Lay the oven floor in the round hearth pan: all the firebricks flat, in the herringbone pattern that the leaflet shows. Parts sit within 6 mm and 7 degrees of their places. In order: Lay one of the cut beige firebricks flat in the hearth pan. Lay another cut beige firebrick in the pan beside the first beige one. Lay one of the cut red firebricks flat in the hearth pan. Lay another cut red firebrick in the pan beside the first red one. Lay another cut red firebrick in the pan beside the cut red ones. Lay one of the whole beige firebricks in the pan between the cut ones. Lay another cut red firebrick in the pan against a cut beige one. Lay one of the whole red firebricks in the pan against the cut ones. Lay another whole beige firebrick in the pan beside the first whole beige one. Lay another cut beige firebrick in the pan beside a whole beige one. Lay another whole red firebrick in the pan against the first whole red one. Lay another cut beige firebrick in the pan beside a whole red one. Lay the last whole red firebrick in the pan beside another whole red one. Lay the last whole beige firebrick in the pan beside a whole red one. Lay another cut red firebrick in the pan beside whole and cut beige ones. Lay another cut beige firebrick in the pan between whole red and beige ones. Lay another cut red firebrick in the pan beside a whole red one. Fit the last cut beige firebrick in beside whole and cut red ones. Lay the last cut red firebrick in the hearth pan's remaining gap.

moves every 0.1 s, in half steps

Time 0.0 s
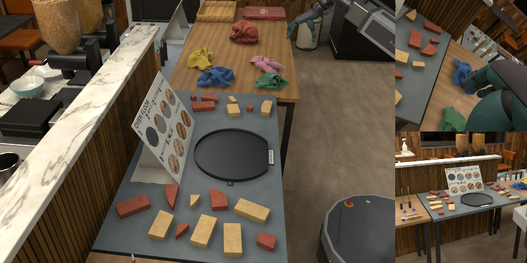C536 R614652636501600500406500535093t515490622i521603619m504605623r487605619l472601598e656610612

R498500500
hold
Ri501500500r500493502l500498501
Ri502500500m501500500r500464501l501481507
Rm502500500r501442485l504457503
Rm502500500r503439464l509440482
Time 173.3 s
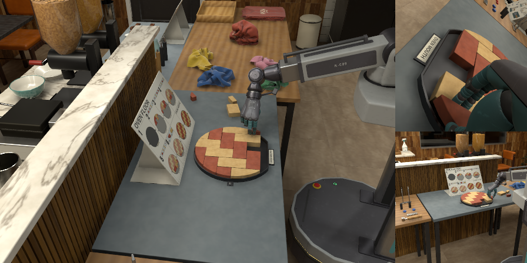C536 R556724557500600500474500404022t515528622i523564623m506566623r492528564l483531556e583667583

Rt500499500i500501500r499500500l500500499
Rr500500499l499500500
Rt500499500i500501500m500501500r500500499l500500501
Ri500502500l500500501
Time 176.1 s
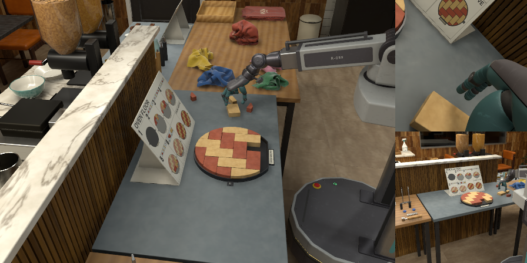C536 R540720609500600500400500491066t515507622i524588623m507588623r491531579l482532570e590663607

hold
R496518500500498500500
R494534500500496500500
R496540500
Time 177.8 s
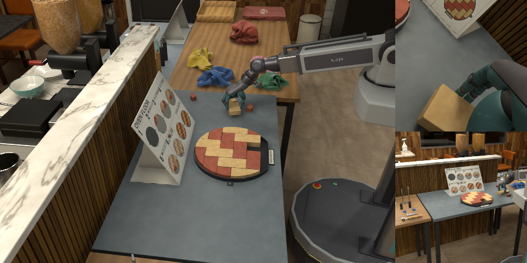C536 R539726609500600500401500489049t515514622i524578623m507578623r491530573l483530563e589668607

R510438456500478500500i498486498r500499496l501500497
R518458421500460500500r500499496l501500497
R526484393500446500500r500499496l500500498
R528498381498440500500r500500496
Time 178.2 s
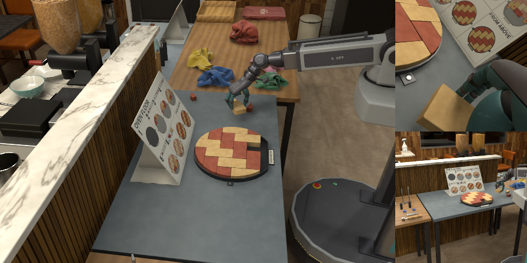C536 R542716596500600501405500468049t515514622i523578623m507578623r492528569l484530559e591660599

R530500377498438498500
R530500377498438498500r500500497l500501499
R528500379498438500500
R528500379498438500500
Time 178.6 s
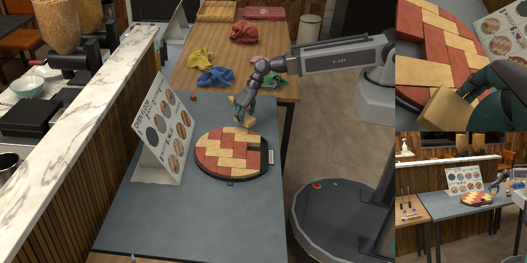C536 R549716567500600501433501426049t515514622i523578623m506578623r492528566l483531557e589660585

R530500377496438498500r500501497
R530502381496440498500
R528506389498444500500
R521510411498454500500
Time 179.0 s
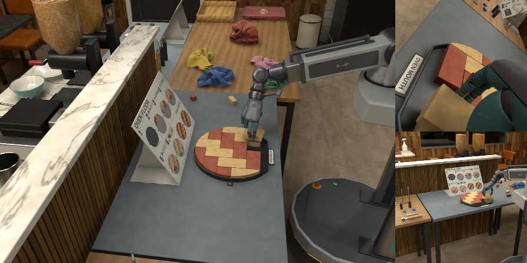C536 R555717544500600501466501406049t515514622i523578623m506578623r492529564l483531556e585661569

R515512435498466498500
R508508466496482498500
hold
R500500502498500500500
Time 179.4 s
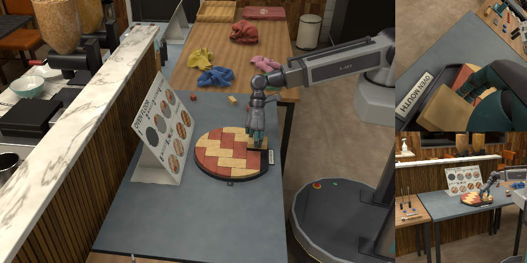C536 R558719532500600500486500401049t515514622i523578623m506578623r492529564l483531556e582662562

hold
R500500500
R500504500500498500500
R500510498
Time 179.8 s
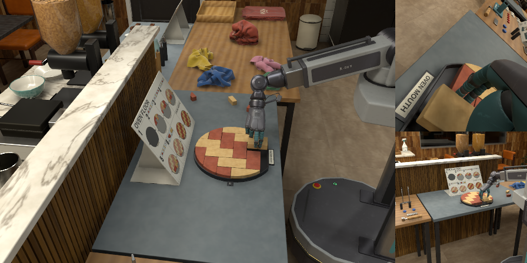C536 R558720532500600500487500401049t515514622i523578623m506578623r492529564l483531556e582663562

R500512500500498500500
R500510502
R498512502
R498516502
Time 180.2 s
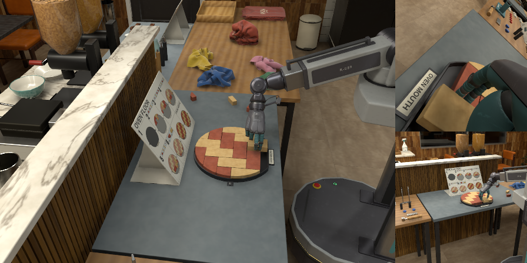C536 R558722532500600500487500401049t515513622i523578623m506578623r492529564l483531556e582665562

R500512504
R500506504
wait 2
R500498502
hold
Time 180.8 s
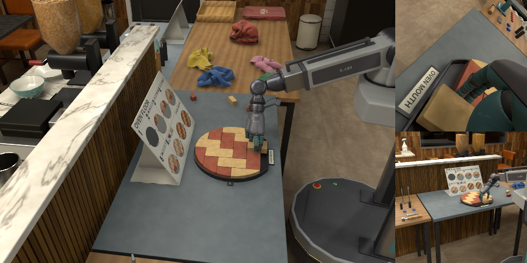C536 R558724532500600501487501401049t515514622i523578623m506578623r492529564l483531556e582667562

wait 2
R498500502t500515497i500491499m500492498r500500499
Rt500503500i500499500m500499500r500500499
Rt500499500i500501500m500501500r499500500l499500500
Rr499500500l500500499
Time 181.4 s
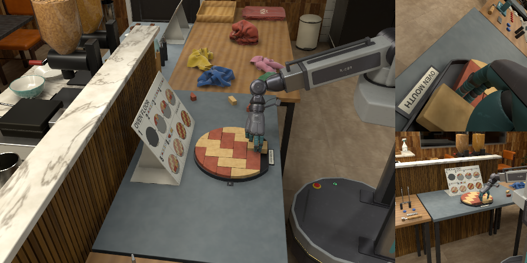C536 R558724532500600500487500401052t516513622i524579623m507579623r492529564l482531556e582667562

Rt500499500i499500500m500500499r500500499l501500500
Rt500499500i500501500m500501500r501500500l501500500
Rt500495500i500504500m500504500
Rt500494500
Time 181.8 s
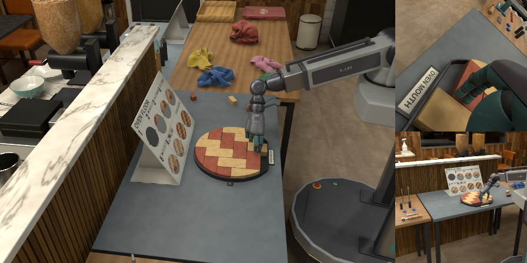C536 R558724532500600500487500401055t516511622i523581623m507581623r492529564l483531556e582667562

hold
Rt499496500
Rt499496499i500503500m500504500r499500503l500500506
Rt499496499i500505500m500505500r499501507l500500505
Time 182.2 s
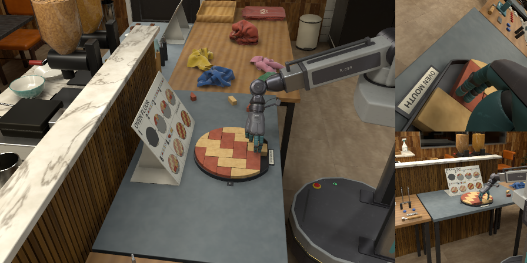C536 R558724532500600500487500401062t515506622i523583623m507583623r492529564l483531556e582667562

R500494504t500499499r499501505l500500506
R500478506t500503500r500500506l500501508
R491466516500504500500t500501501i500495500m500496500r500502508l500501510
R476466541500512500500t500504501i500491500m500492500
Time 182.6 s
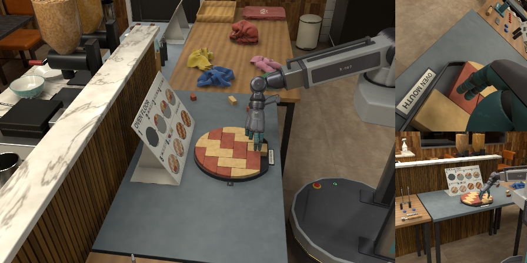C536 R558720533500600500486500401066t515506622i524587623m507587623r492530574l482531566e582663563

R459474566500518500500t500506500i500489500m500490500
R445486587498524500500t500510500i500489500m500489500
R439496601500528500500t500511500i500495500m500495500
R437500605500530500500t500509500i500496500m500495500
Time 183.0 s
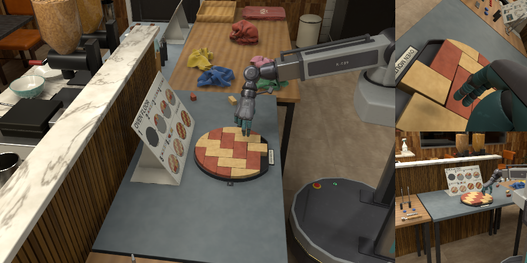C536 R547717550500600500470500405045t515514622i524574623m507575623r492532578l482532570e576661577

R437500605500530500500t500508500
R437500603502530500500t500499499i500497500m500496499
R437502603502530500500t500496500i500499500m500499500
R437502605502530500500t500498500
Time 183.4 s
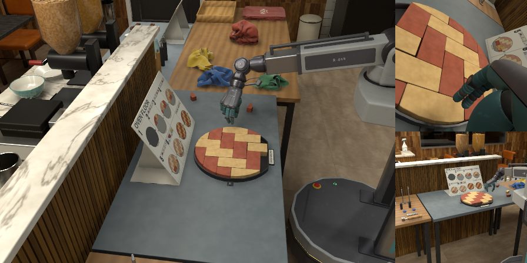C536 R534717572500600499450500414039t515518622i524572623m507572623r492532578l482532570e568661594

R437500605502530500500t500503500i500501500m500501500
R437500603502530502500t500506500
R435500603502530502500t500508499i500497500m500497499r500499499l500501500
R437500603500530500500t500501500i501500500m499500500
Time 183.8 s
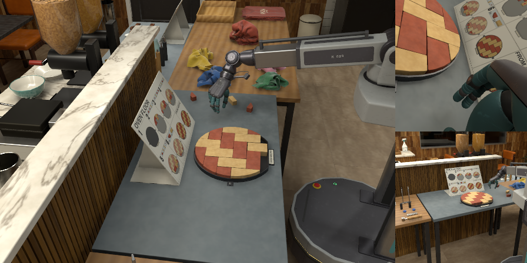C536 R522717591500600500434500425036t515521622i524572623m507572623r492532578l482532570e559662610

R437500605500530500500t500501500i500501500m500501500
R437500603502530502500t500499500l500500501
R437502603502530502500
R437502603502530500500
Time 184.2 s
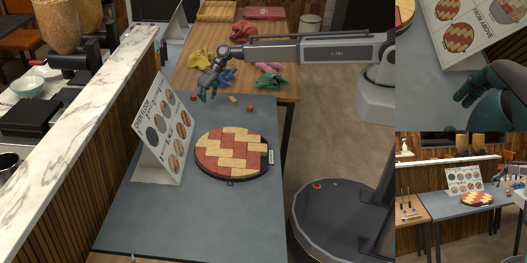C536 R507717616500600499418500443035t515523622i524573623m507573623r492531578l482532570e550662626

R437502601502530500500
R439506597502528502500
R445512587502524502500
R458516568502520500500
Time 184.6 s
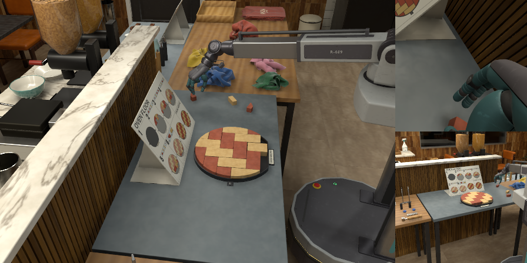C536 R494718636500600500408500461035t515523622i524573623m507573623r492531578l482532570e540664640

R472516543500514500500
R487510521
R496502506502502502500
R500500500
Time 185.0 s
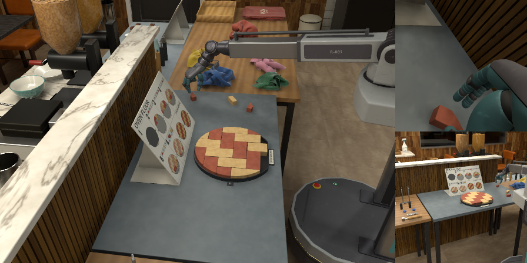C536 R490720642500600500406500467035t515523622i524573623m507573623r492531578l482532570e537666644

hold
hold
hold
R500500498
hold
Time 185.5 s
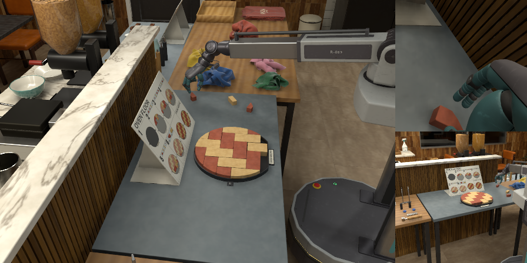C536 R490720642500600500406500467035t515523622i524573623m507573623r492531578l482532570e537666644

hold
hold
R494516500500498500500
R490532497
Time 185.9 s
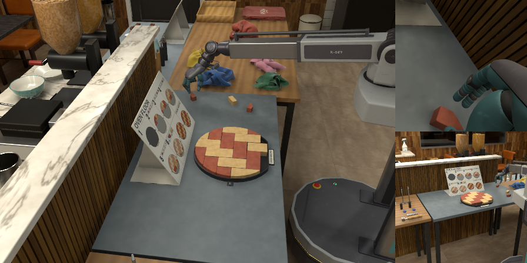C536 R490721641500600500406500466035t515523622i524573623m507573623r492531578l482532570e537667644

R492538500500498500500
R498534500t500501500i500498500m500499500
R500522500t500505500i500495500m500496500
R500512500t500508500i500491500m500492500
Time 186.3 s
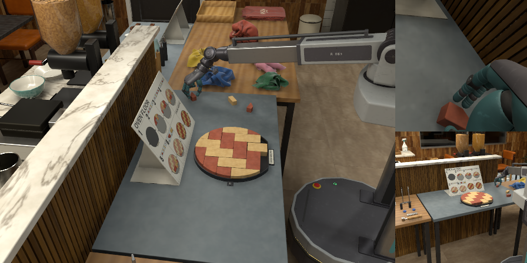C536 R489728641500600500406500466032t515524622i524571623m507571623r492531578l482532570e536673644

Rt500510500i500490499m500490500
Rt500510500i500494499m500489500
Rt500502499m500499499
Rt501512495i499494499m499496497r500500497l501500498
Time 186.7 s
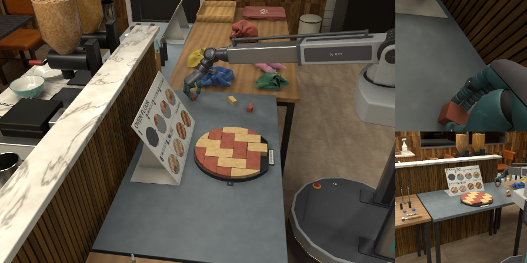C536 R489729641500600500406500466021t515529623i524564623m507565624r492531578l482532570e536673644

Rt503520491i498490498m499491495r500499496l501499496
Rt503523490i498488497m499489495r500499496l502499496
R500494502i498486497m499488496r500499496l502499496
R500480502t503521492r500499496l502500496
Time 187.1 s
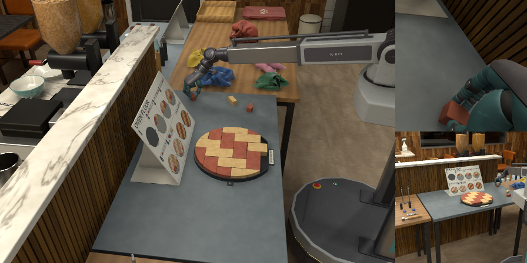C536 R489729641500600500406500466019t515531621i524565623m506565622r492530574l483531566e536673644

R502464498500498500500r500499496l501499496
R509448484500490500500r500499496l501499496
R520438465500480500500t503523491r500499496l500499496
R535458434500466500500r500499496
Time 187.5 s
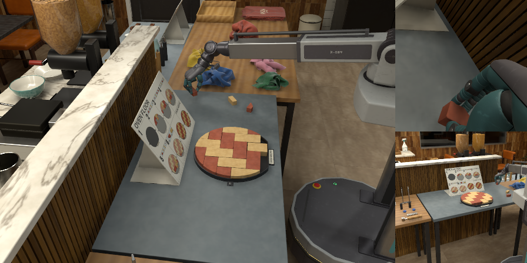C536 R491719637500600501409500459019t515530621i524563623m505564623r492529570l484530560e537664642

R549484406498452500500r500499496
R556498395498444498500r500500496l500501499
R558500393500440498500
R558500393498440500500
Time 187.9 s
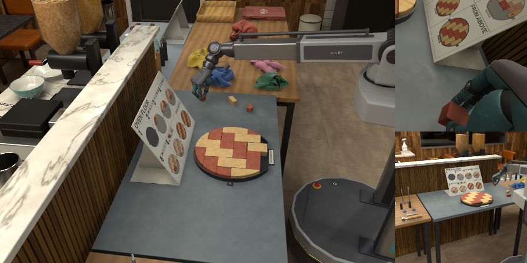C536 R502716616500600501431501427019t515530621i524563623m505564623r492528566l483530558e542662630

R556502393498442500500r500500497l501501499
R556502393498442498500
R558500393498442498500
R558500393498442498500
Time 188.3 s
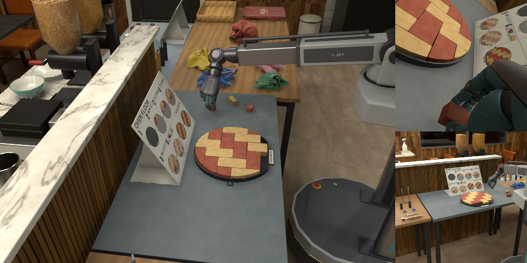C536 R514717593499600501467500405019t515530621i524563623m505564623r492528564l483531556e544662614

R558500393498442498500
R556500393498442498500
R556500393500442498500
R558500393500442498500
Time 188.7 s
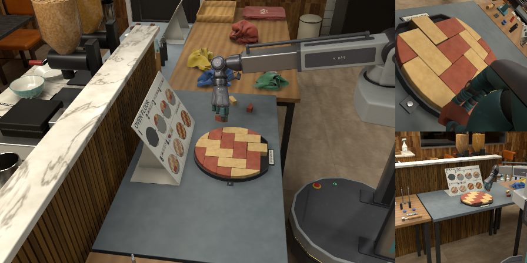C536 R525717573500600501504501400019t515530621i524563623m505564623r492528564l483531556e545662594

R558500393498442498500
R558502393498442498500
R556502393498442500500
R558500393498442500500
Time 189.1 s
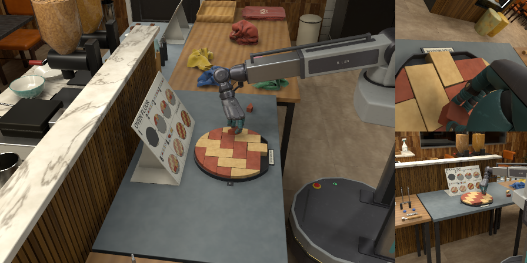C536 R538717550500600501545501411019t515530621i524563623m505564623r492528564l483531556e547662570

R557500395500442498500
R557500395500442498500
R555502395498442498500
R555504397498444498500
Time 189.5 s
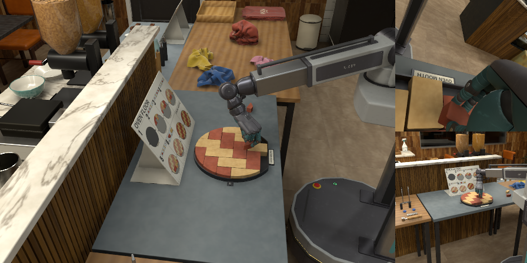C536 R551717525499600501581501442019t515530621i524563623m505564623r492528564l483531556e551662543

R551508402498448498500
R542510422500458498500
R529512445500470500500
R515508473498486500500
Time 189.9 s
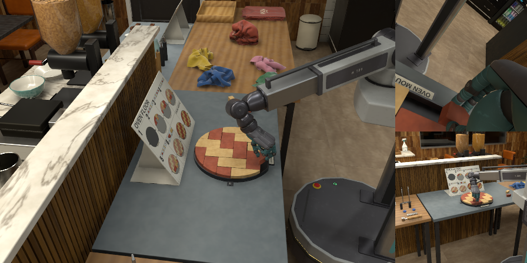C536 R561719507500600501596501471019t515530621i524563623m505564623r492528564l483531556e556663521

hold
hold
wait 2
R498498502
hold
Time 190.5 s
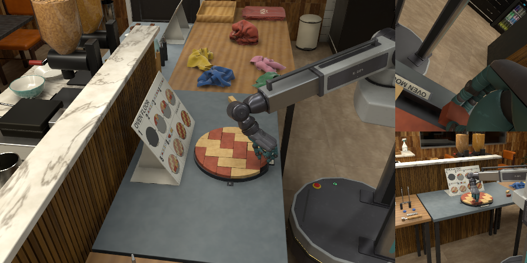C536 R561719506500600500596500472019t515530621i524563623m505564623r492528564l483531556e556664520

R498498504
Rt502523491m501490495
R498500502500498500500
R500500502
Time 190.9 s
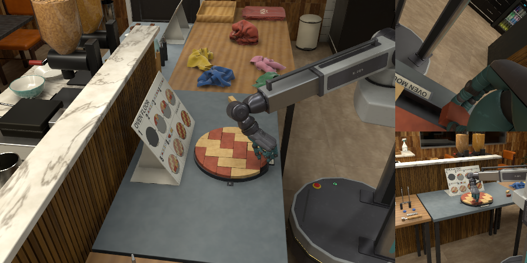C536 R561719506500600500596500473019t514530621i524563623m507565622r492528564l483531556e556664520

hold
R502502506
R504506508500502500500
R504508508
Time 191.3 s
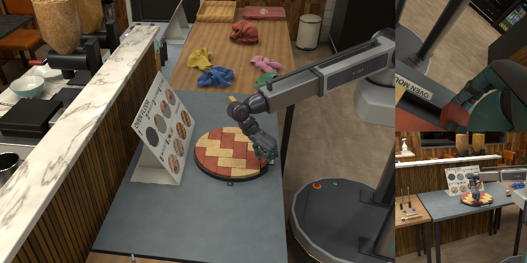C536 R562720507500600500596500472019t513530621i524562623m507565622r492528564l483531556e557664520

R502510506t505523491m499489496
R500516504
R500520502
R498514500
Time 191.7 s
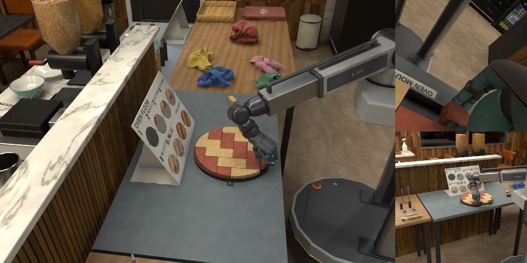C536 R562724507500600500596500472019t514530621i524562623m507565622r492528564l483531556e557667521

R498506498
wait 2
R498500502
hold
Rt504517494i498491498m499492497
Rt501506498i499497499m500497499r500500499
